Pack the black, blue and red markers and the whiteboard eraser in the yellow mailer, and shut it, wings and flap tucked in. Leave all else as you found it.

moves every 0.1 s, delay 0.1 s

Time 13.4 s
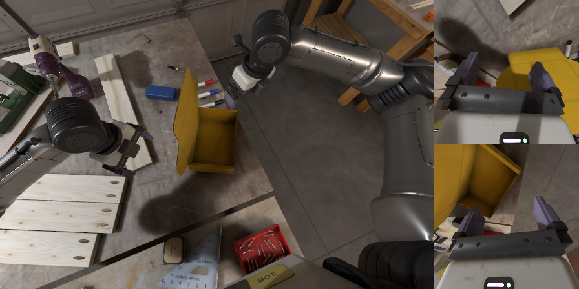C567 R517601329484599503580511559094e603574312 L445609287514599506535489593094e377584234 E479567

hold
R500499500 L500499500
R500496500e500496500 L500496500e500496500
R500492500e500492500 L500492500e500492500
R500489500e500489500 L500489500e500489500
R500486500e500486500 L500486500e500486500
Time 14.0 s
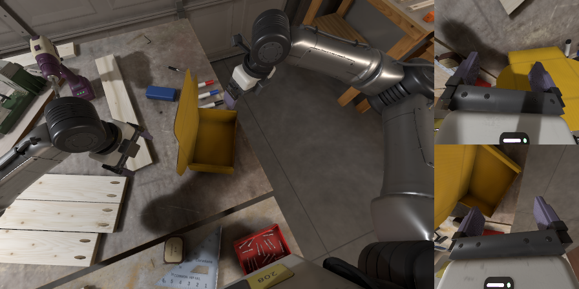C567 R520597329484599503581511558094e606570312 L448605288514599506536489593094e379580236 E479567

R500482500e500482500 L500483500e500482500
R500479501e500480500 L500480500e500480500
R500477500e500479500 L500477500e500479500
R500475500e500477500 L500475500e500477501
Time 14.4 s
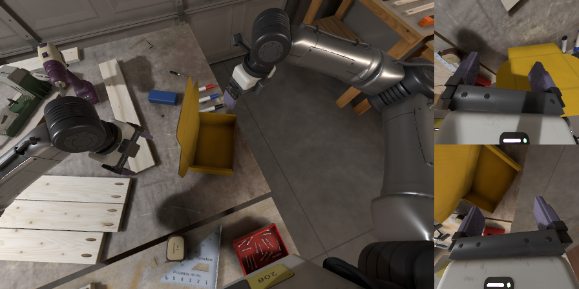C567 R518602331484599503580511559094e603576314 L445611289514599506535489593094e377586236 E479567

R500478500e500479500 L500478500e500478500
R500480500e500480500 L500479500e500479500
R500479500e500479500 L500478500e500479500
R500478500e500478500 L500478500e500479500
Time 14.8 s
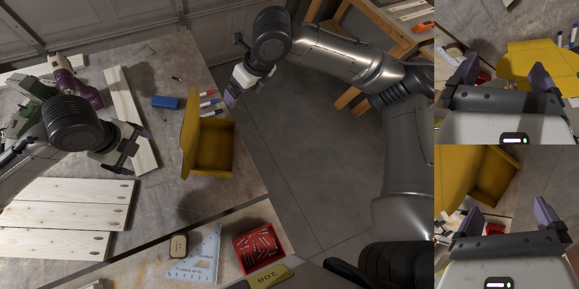C567 R521600333484599503581511558094e606574316 L448608291514599506536489593094e380583239 E479567

R500479500e500478500 L500479500e500479500
R500480500e500479500 L500480500e500479500
R500481500e500480500 L500481500e500480500
R500481500e500481500 L500481500e500481500
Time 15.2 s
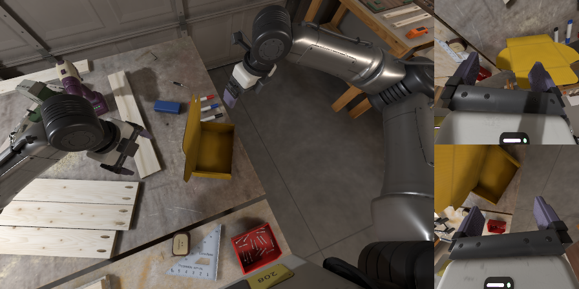C568 R520600329484599503581511557094e605573311 L447608289515599506537489592094e378583238 E479567

R500481500e500482500 L500481500e500481500
R500481500e500481500 L500481500e500481500
R500482500e500481500 L500481500e500481500
R500481500e500481500 L500481500e500481500
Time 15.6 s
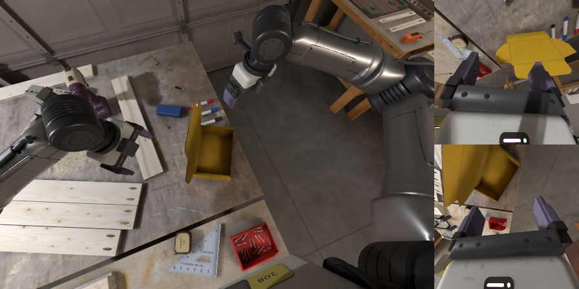C568 R518600329484599503580511559094e603572313 L446608287514599506534489593094e378582234 E479567

R500481500e500481500 L500481500e500481500
R500481500e500481500 L500481500e500481500
R500481500e500481500 L500482500e500481500
R500481500e500481500 L500482500e500481500
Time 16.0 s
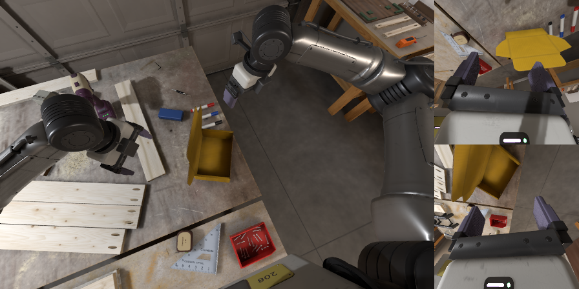C568 R517602331484599503580511559094e603576316 L446610289514599506534489593094e378585236 E479567

R500481500e500481500 L500481500e500482500
R500482500e500482500 L500481500e500482500
R500482500e500482500 L500482500e500482500
R500482500e500482500 L500482500e500482500
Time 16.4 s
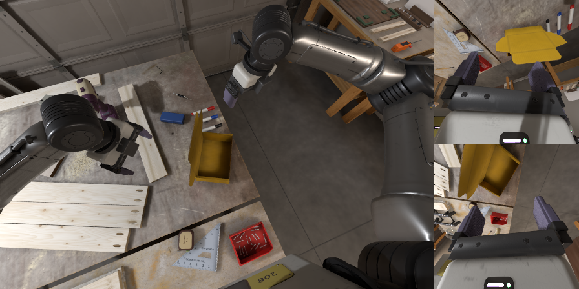C567 R517599330484599503580511558094e603572314 L445607289514599506535489593094e377582236 E479567

R500482500e500482500 L500482500e500482500
R500483500e500482500 L500482500e500482500
R500482500e500482500 L500482500e500482500
R500482500e500482500 L500482500e500482500
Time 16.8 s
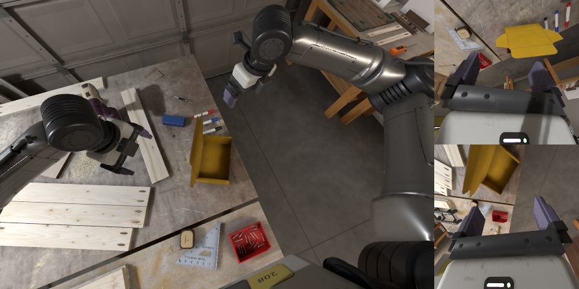C568 R522603329484599503580511558094e608576312 L450611287514599506535489593094e382586235 E479567

R500482500e500482500 L500482500e500482500
R500482500e500482500 L500482500e500482500
R500482500e500482500 L500483500e500482500
R500482500e500483500 L500483500e500482500
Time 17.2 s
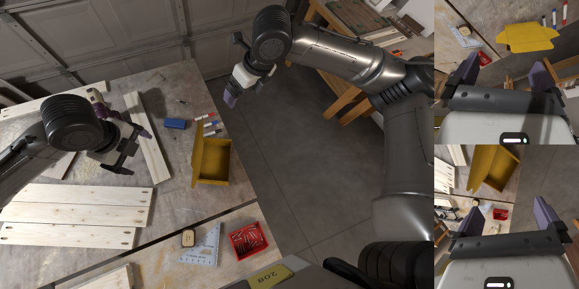C568 R516603328484599503581511558094e602576311 L444611287514599506536489593094e375586236 E479567

R500482500e500483500 L500482500e500483500
R500482500e500482500 L500482500e500483500
R500484500e500483500 L500483500e500483500
R500484500e500483500 L500484500e500483500
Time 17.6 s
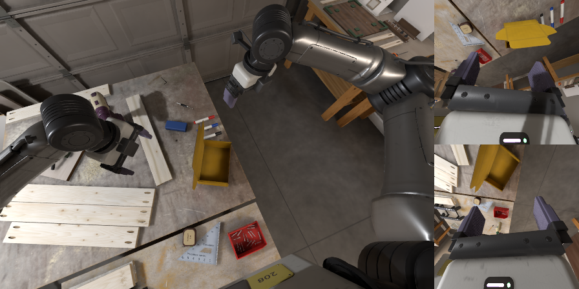C566 R520598334484599503580511559094e605572318 L448606292514599506535489593094e380582239 E479567

R500485500e500484500 L500485500e500484499
R500487500e501484499 L500488500e500485498
R500492500e501489499 L500492500e500489499
R500496500e500494500 L500496500
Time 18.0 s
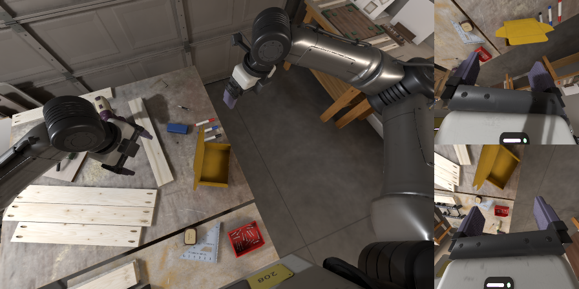C568 R518596328484599503581511558094e603569310 L445604287514599506536489593094e377579234 E479567

Re501498500
hold
hold
hold
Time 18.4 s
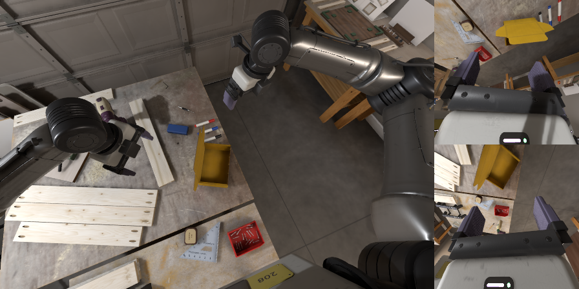C567 R519601330484599503580511559094e604574314 L447609288514599506535489593094e379584235 E479567

B503500505
B507500515
B513500526
L499499500 B519500537
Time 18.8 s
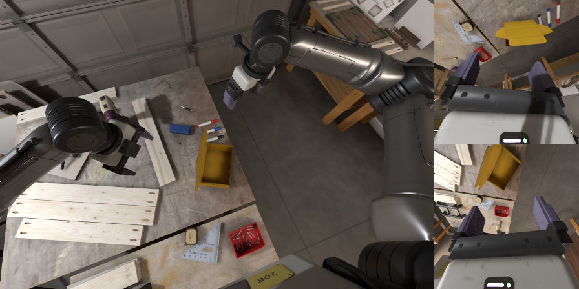C568 R517601331484599503579511560094e604574314 L446609288514599506534489594094e379584235 E479567

B525499547
B530497556
B533496563
B536495569
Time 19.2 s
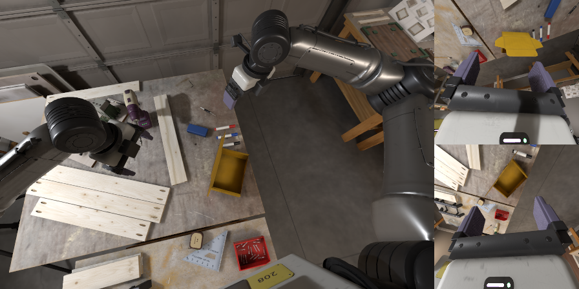C568 R509602333484599502579511561094e598575315 L438610290514599507533489594094e372585237 E479567

B539492574
B540489576
B540487577
B538485576
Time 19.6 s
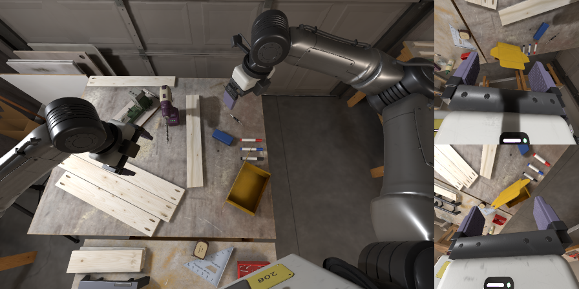C567 R515603334484599502579511561094e605576314 L444611290514599507532489594094e378586237 E479567

B536483574
B532482570
B528482564
B524484556
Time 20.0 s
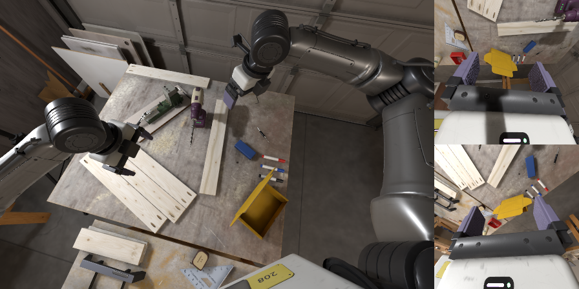C568 R514604329484599502578511561094e603577312 L444612285514599507532489594094e378587232 E479567

B520486548
B515487539
B510490528
B506494517
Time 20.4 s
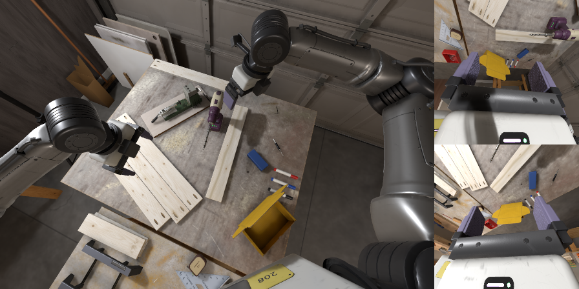C568 R520601331484599502579511560094e607574314 L449609287514599507533489594094e382584233 E479567

hold
hold
hold
hold
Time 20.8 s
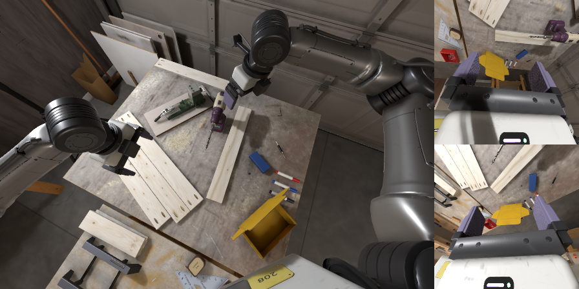C567 R519602330484599503580511559094e605575313 L447610288514599506535489593094e379585235 E479567

hold
E490500
E464502
E432503
E407504
